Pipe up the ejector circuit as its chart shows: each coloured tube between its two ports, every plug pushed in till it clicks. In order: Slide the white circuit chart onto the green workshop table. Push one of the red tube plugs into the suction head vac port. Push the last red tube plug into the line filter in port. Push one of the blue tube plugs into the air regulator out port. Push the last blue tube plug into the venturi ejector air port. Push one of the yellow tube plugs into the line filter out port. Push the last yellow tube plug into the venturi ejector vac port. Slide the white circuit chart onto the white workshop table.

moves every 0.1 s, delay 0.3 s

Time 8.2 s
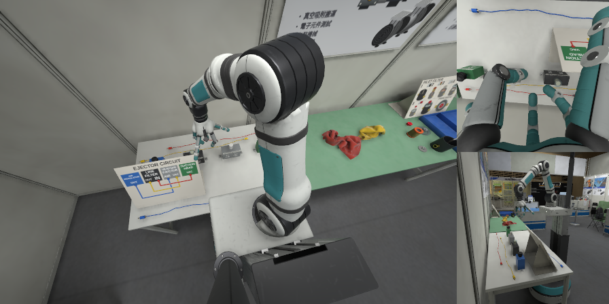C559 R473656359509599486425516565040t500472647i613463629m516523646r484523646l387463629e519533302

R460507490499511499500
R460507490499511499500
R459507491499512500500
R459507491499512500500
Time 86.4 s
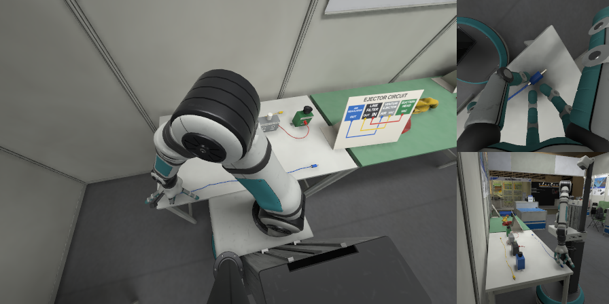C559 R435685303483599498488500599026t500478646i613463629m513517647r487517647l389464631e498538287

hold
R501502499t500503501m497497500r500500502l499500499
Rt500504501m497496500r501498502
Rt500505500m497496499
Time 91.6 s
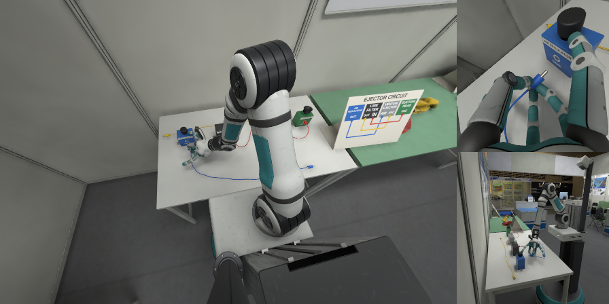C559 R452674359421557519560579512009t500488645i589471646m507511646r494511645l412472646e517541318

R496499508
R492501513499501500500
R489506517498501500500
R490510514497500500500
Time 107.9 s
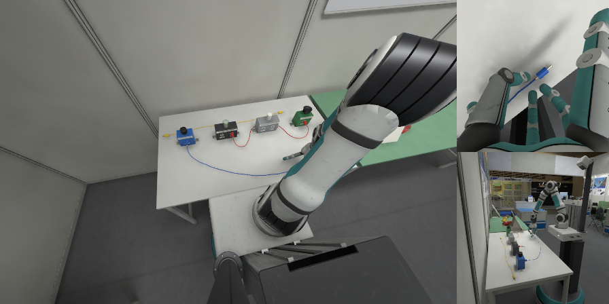C559 R607679344517598502512500401026t500479647i611464631m512517646r487517646l389464631e562532299

R506512496
R503511498
R501510499
R500509499
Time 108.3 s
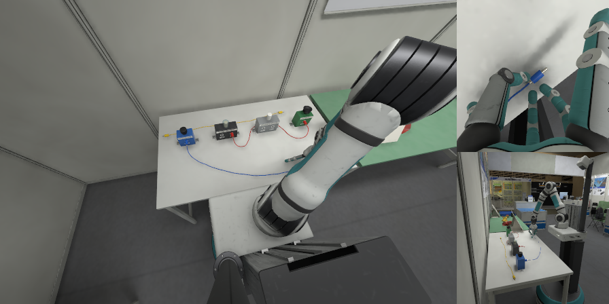C559 R611684342517599502511500401026t500479647i611464631m512517646r487517646l389464631e566534302

hold
Rt500502500m499499500l499500499
Rt500505500m497496500r501498502
hold
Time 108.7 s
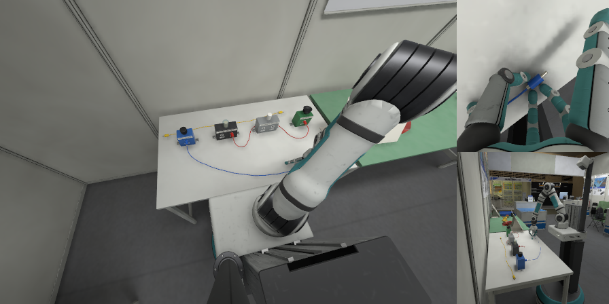C559 R612688341517599502511500401025t500479647i611464631m512517646r489516645l388463630e569537305

R500503500t500505500m497496500
Rt500505500m497496500r501498501
Rt500499500m500499500r501497501
Rt500501500m499498499r499500501
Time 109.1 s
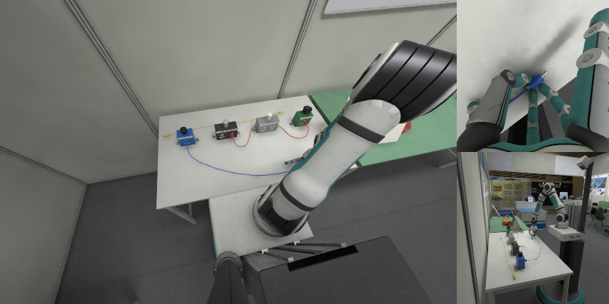C559 R611688341517599502511500401018t500484646i611464631m510514647r491514645l389464631e569537305

Rt500513492i499500500m492489492r505492495l500500499
Rt500525483i497501503m486481485r510485488l502501502
Rt500531475i495502505m482475478r515478481l505502505
Ri495502504l508502506
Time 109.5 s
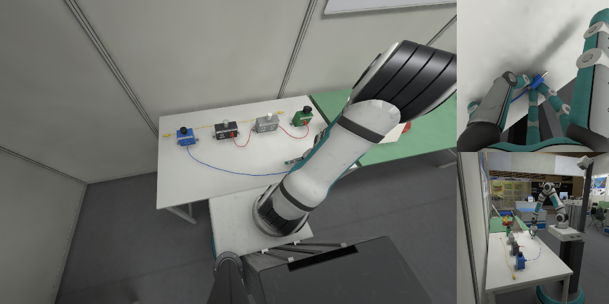C559 R611688342517599502511500401014t500485647i611464631m510513647r493512646l389464631e569537305

Rt500529477i494502504r513479482
Ri494502504m483476479r513479482l506502505
Ri494502504
Ri493502504
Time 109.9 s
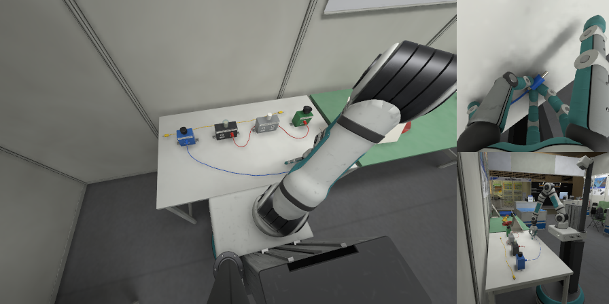C559 R611689342516599502511501401010t500488645i605466636m508512646r494511644l389464631e570537305

R501501499i493502504
R501495499500499498500
R501485499500497498500i495502503
R501470499500494498500t500527479m484477481r512480484l506502505
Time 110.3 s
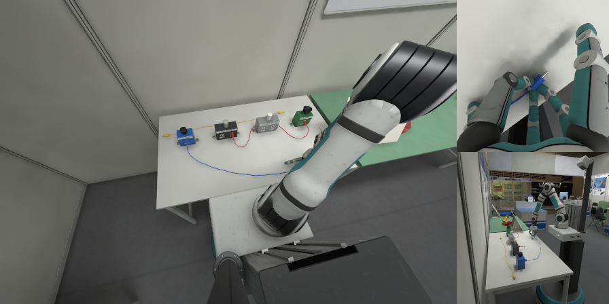C559 R611689342516599502512501401010t500488645i598468641m508512646r494511644l389464631e570537305

R500457499501491498500t500522484i496501502m487481485r510484488l506502505
R498451501502489498500t500521486m488482487r509485489l506502504
R496451505502488499500t500524483i499500500m486480484r510483487l505502504
R492458512502485499500t500526480i499500500m484478481r512481484
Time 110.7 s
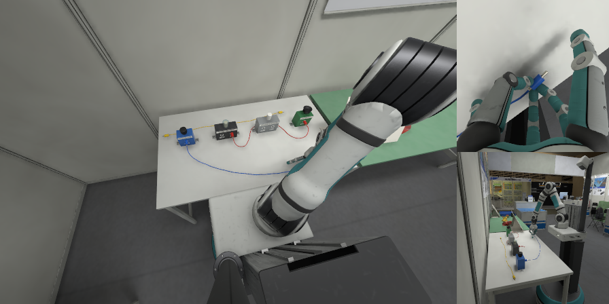C559 R611682341517598504516501401010t500488645i591470644m508512646r494511644l395466636e565533300

R488468519503483499500t500529477m483476479r514479482l503501502
R486480525503483500500l500500499
R485489528503482500500l499500499
R482496529503482500500l501500501
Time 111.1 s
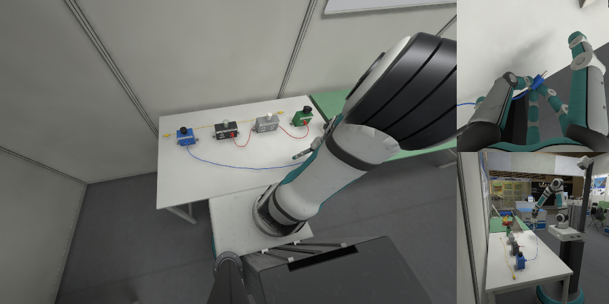C559 R610661344518598510536503407010t500488645i589471645m508512646r494511644l401468640e551527285

R480499529503482500500l505501503
R479500528504482500500l503501502
R477500527504483501500l500500499
R475499524504483501500l500500499
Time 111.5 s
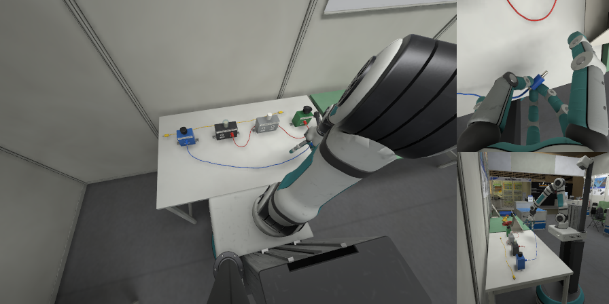C559 R602655356515597519560507420010t500488645i589471645m508512646r494511644l401468640e548526284

R473499522504482501500l501500501
R471500520504482501500l505502502
R470500519503482502500l504501502
R469500517503482502500l501500500
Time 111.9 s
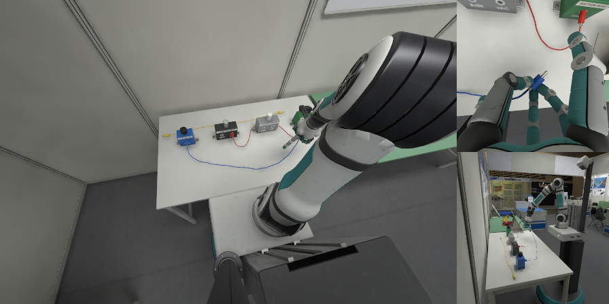C559 R592655369509596527579510440010t500488645i589471645m508512646r494511644l405469642e548527287

R469501516504483502500l502501501
R470504515504483502500
R473508514503482502500
R477515512503483502500
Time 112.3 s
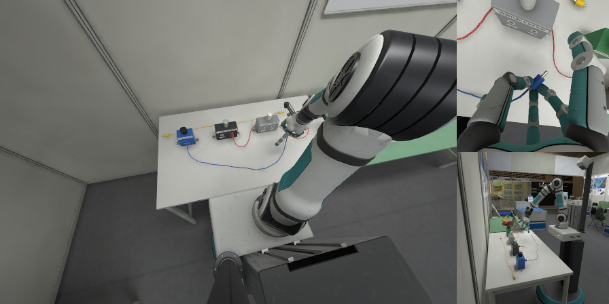C559 R578655378499594533592514464010t500488645i589471645m508512646r494511644l408470644e548527289

R481521509503484502500
R487525506503486502500
R493527503502489502500
R498524501501492502500
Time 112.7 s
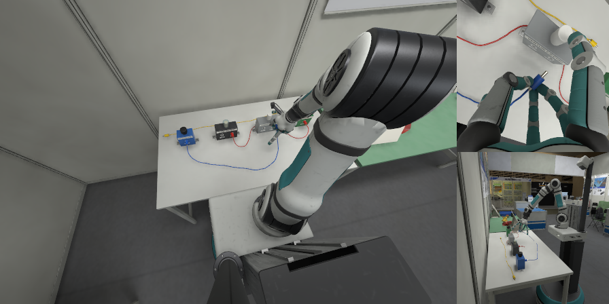C559 R566659384488593535598517490010t500488645i589471645m508512646r494511644l410471645e549529295

R500517500501495501500t500527479m484477481r512480484l501500500
R501508499t500522484i499501501m487481485r509484488l502500501
R501502498501499500500t500521486i499501500m488482487r509485489l501500500
R500499498
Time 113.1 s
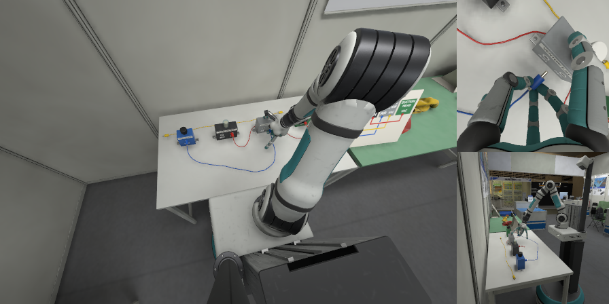C559 R561671386479591535598519508010t500488645i589471645m508512646r494511644l410471645e553533306

Ri501500500
hold
hold
R497500504500502501500
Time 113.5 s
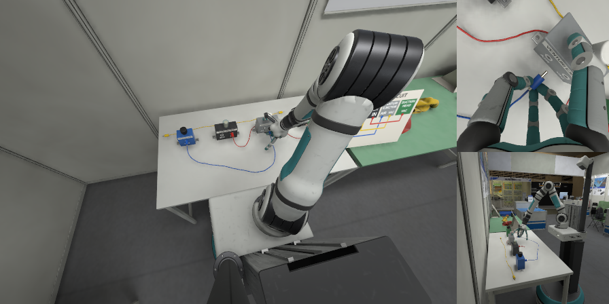C559 R561673386478591535598519511010t500488645i587472646m508512646r494511645l412471646e554534308

R493501508499504501500
R492507509499504501500
R493512509499503501500
R495513506496502500500
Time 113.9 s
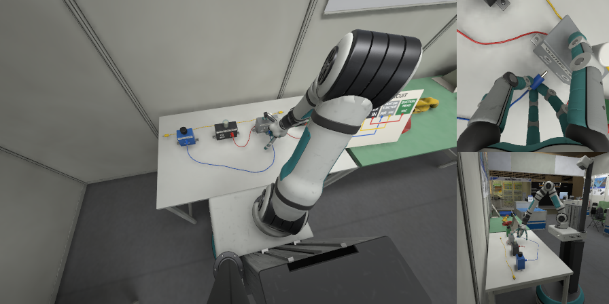C559 R560673388478591535598520509010t500488645i589471646m508512646r494511645l412471645e554534309

R498510502493501499500
R499507501490500498500t500524483i497501501m486480484r510483487l499500500
R499504503487500497500t500527479i495503503m484478481r512481484
R500504503487500497500t500529477i494503504m483476479r513479482
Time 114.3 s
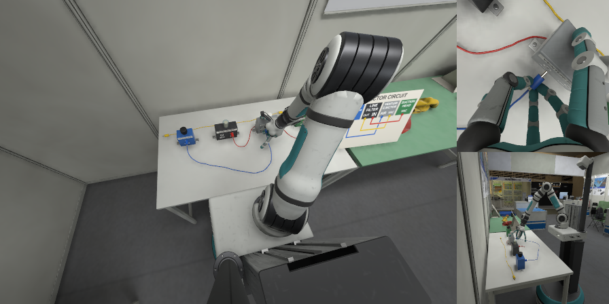C559 R558678391479592533598521504010t500488645i596468642m508512646r494511645l412471645e553537314

R500505501490500497500i494504504
Ri494503504
R500503496499500500500i494503504
R500504496503500501500
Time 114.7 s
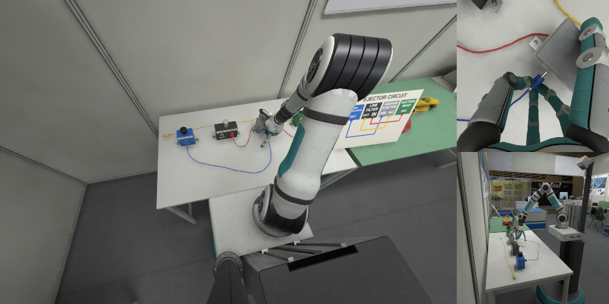C559 R558678392481596522598519501010t500488645i604465636m508512646r494511644l411471645e553538317

R500504497504500501500
R501502497504500501500i494502504
R501501496503500501500
R501501496502500500500
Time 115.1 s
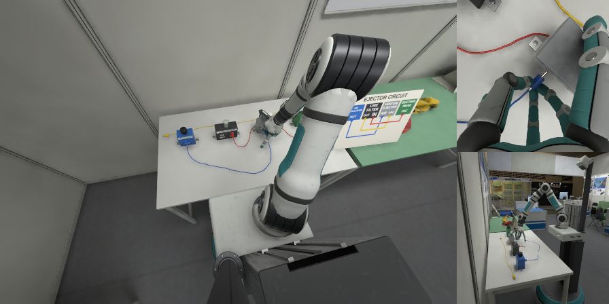C559 R558679392481595524598519502010t500488645i606466635m508512646r494511644l411471645e553539317

R501500497
hold
hold
R500499499
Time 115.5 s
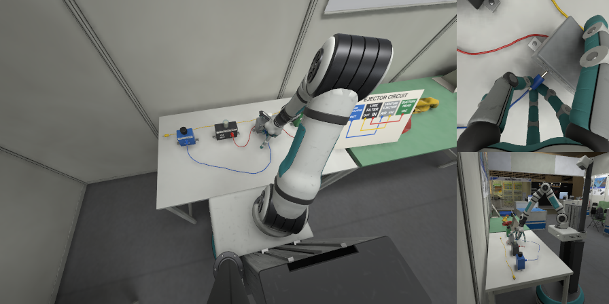C559 R558680392481594528598519502010t500488645i606465634m508512646r494511644l411471645e553538317

R499499500499499500500
R499499502498499500500
R500499504497500499500
R499499504496500499500t500527479i494502504m484477481r512480484l501500500
R499498505496500499500t500522484i494502504m487481485r510484488
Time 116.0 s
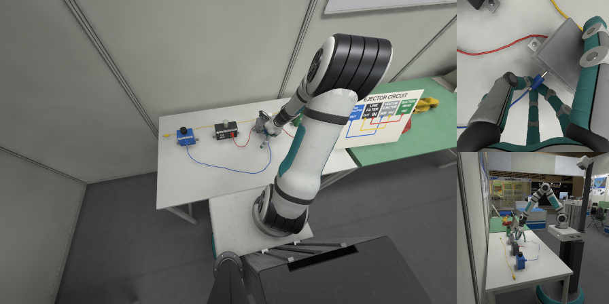C559 R557680392481594527598519503010t500488645i605466635m508512646r494511644l411471645e553538317

R500498505497500499500t500525482i494502504m486479483r512482486
R500498505498500499500t500528478i494502504m484477480r513480483
R500499503t500529477i494502504m483476479r514479482
Rl499500500
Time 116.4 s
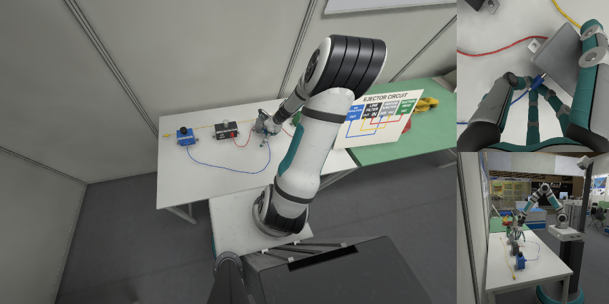C559 R557679394481596522598519502010t500488645i602467637m507512646r493511645l412471645e552539319

Ri494502504
hold
hold
R500500500
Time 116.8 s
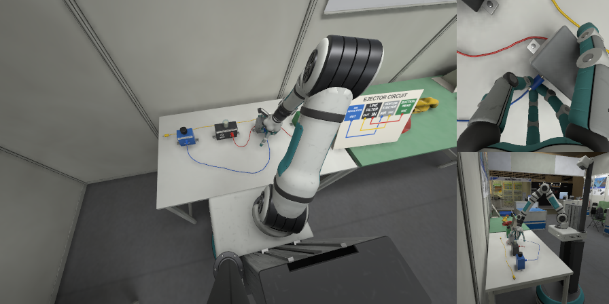C559 R557679395482596520598518502010t500489645i599468639m507512646r493511645l411471645e552540320

R501500499t500528477i495501503m484476479
Rt500521485i499500501m488481486r510484488l494498497
Rt500506496i507498495m496493495r502495497l487496492
Rt500495501i508497494m502502500r496503501l478493485
Rt500493502i512496490m503503500r495504502
Rt500493502i508497494m503503501l489496491
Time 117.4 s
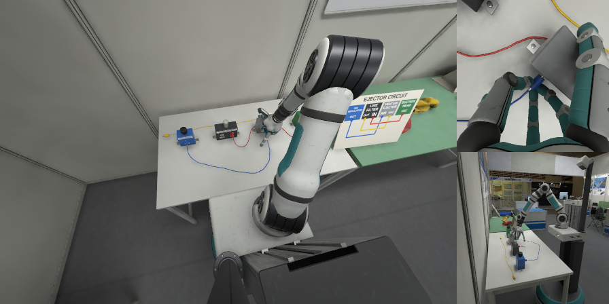C559 R557679395482596521598518502010t500488645i600468639m508512646r493511645l410471645e552540319

R500499499500499500500t500496501i505498496
R501500499500494500500t500499500m501500500
R502502500501489499500t500501500r501500500
R502502500501491499500
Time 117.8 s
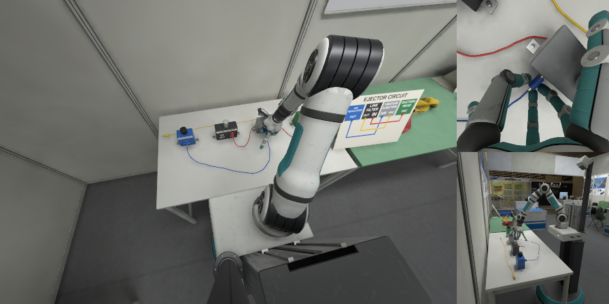C559 R557679395482596520598518502020t500482647i611464630m510515646r489515646l388464630e552540319

Rt500501500
hold
Rt500502500m499499500r501498500l499500499
R500499499t500506500m497496500r503496500
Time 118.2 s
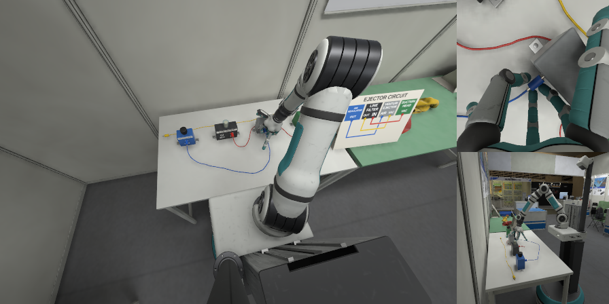C559 R557680395481596519598517513021t500481647i613463629m511515646r489515647l388463630e553541321

Rr503496500
Rt500502500m497496500r503495500
Rt500500499m500500499r503495500
Rt500509495m496495496r503495496
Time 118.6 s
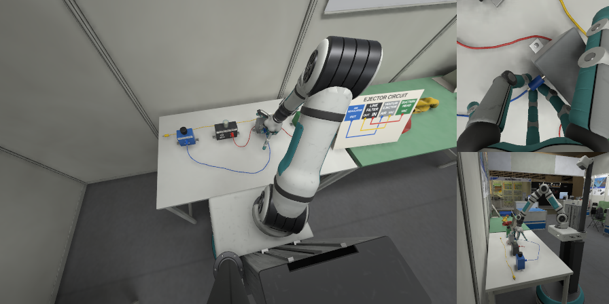C559 R557680395481596519598517513016t500484647i613463629m510513647r491513647l389464631e553541321

Rt500522486i497501503m490485489r510487488l501500501
Rt500527482i494502506m487482486r513483485l504501504
R500499500t500524484i493503506m488482487l507502506
R499499502i493503506r511483487l507502506
